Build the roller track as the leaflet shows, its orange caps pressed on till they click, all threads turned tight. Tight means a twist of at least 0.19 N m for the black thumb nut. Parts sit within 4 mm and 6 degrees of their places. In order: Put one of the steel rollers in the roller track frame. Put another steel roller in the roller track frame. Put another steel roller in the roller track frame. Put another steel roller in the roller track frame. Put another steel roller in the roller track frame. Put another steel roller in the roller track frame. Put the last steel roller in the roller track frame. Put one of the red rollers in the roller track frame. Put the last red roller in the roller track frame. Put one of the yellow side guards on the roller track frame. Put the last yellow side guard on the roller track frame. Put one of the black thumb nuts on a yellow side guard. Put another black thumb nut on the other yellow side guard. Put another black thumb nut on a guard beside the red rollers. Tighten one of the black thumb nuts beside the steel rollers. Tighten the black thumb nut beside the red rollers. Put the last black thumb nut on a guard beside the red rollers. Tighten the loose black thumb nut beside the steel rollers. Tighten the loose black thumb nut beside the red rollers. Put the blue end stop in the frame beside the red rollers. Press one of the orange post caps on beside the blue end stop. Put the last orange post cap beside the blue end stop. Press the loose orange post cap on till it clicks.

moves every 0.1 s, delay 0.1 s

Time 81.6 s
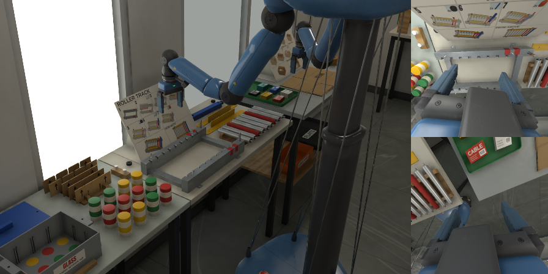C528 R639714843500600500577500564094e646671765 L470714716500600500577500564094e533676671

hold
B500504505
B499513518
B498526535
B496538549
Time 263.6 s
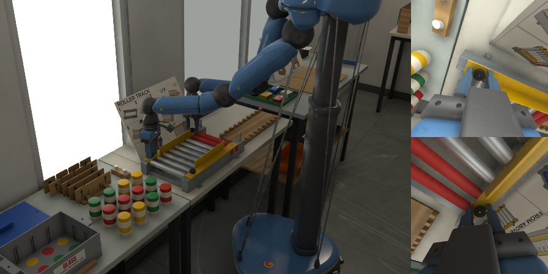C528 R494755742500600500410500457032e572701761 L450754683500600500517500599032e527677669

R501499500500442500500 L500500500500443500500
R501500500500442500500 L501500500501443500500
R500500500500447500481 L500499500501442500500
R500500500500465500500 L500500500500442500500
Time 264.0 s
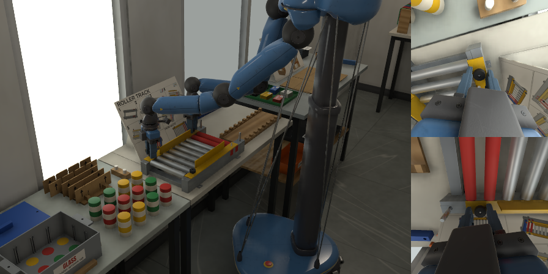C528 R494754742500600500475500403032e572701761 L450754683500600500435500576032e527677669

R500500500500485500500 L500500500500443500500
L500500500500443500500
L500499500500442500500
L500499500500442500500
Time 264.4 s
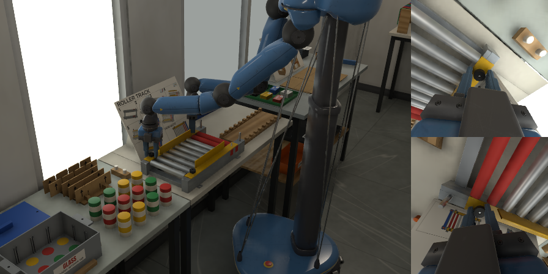C528 R494754742500600500497500400024e572701761 L450754683500600500400500498032e527677669

L501500500500442500500
L500500500500443500500
L500500501500446500481
L500499501500465500500
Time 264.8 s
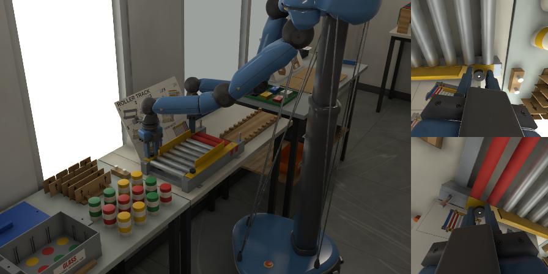C528 R494754742500600500497500400024e572701761 L450754683500600500438500422032e527677669

L501500500500485500500
L500500500
hold
hold
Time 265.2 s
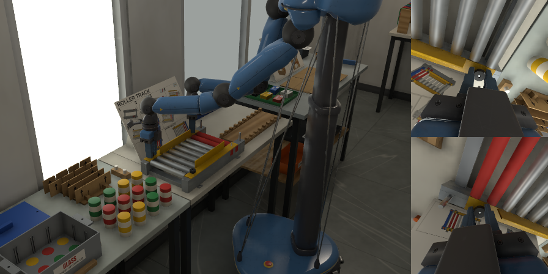C528 R494754742500600500497500400024e572701761 L450754683500600500457500410025e527677669

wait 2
R500500501501524500500 L500500500500524500500
R500500501500549500500 L500500500500549500500
R500500501500557500500 L500500500500557500500
R500499501501558500500 L500500500500558500500
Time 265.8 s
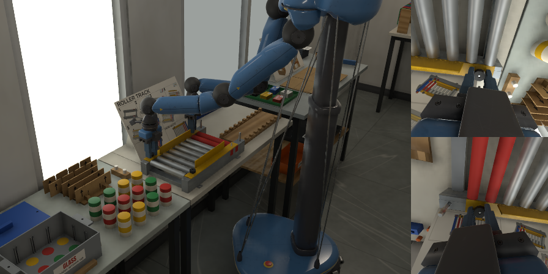C528 R494755742500600500452500412024e572701761 L450754683500600500421500439025e527677669

R500499501500558500500 L501500500500558500500
R500499501500558500500 L501500500500557501500
R500499501501558500500 L501500500500557500500
R500499501501558500500 L501500500500558500500
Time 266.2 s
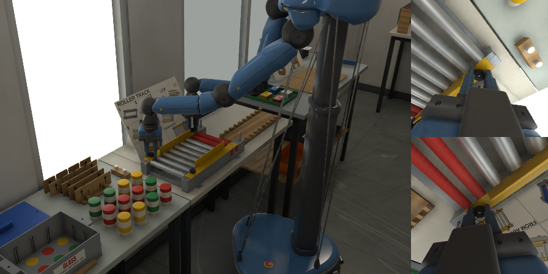C528 R494755742500600500402500481024e572701761 L450754683500600500402500522025e527677669

R500499501500558500500 L501500500500558500500
R500499501500558500500 L501499500500558500500
R500499501500558500500 L501499500500558500500
R500499501500558500500 L501499500500557500500
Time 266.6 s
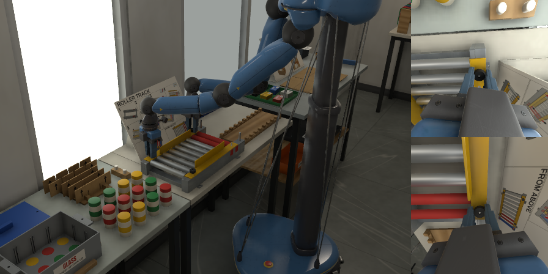C528 R494755742500600500423500564024e572701761 L450754683500600500455500590025e527677669

R500499501500558500500 L501499500500557500500
R500499501500558500500 L501499500500558500500
R500499501500558500500 L501499500500558500500
R500498501500558500500 L501499500500558500500
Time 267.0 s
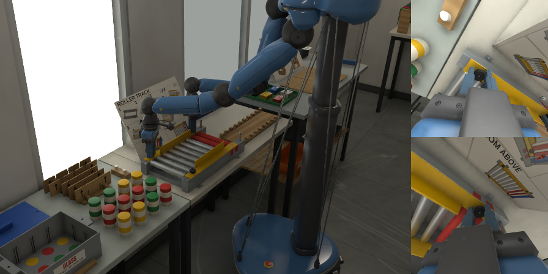C528 R494755742500600500500500600024e572701761 L450754683500600500541500591025e527677669

R500498501500558500500 L501499500500557500500
R500498501500558500500 L501499499500557500500
R500498501501558500500 L501499499500558500500
R500498501501558500500 L501499499500558500500
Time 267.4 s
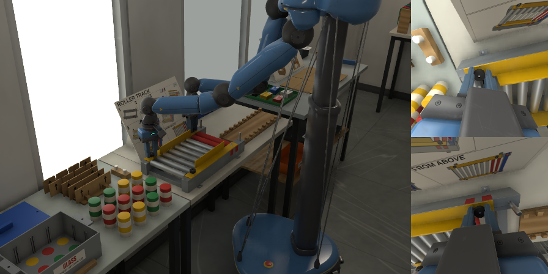C528 R494755742500600500577500564024e572701761 L450754684500600500596500527025e527677669

R500498501500558500500 L501499499500557500500
R500498501501558500500 L501499499500558500500
R500498501501558500500 L501499499500558500500
R500498501501558500500 L501499499500557500500
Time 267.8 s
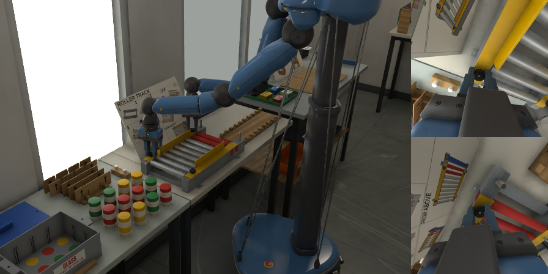C528 R494755742500600500598500481024e572701761 L450755684500600500582500443025e527677669

R500498501501558500500 L500499499500557500500
R500498501501554500510 L500499499500554500510
R500498501500535500508 L500499499500536501507
R500498501500511500500 L500499500500511501500
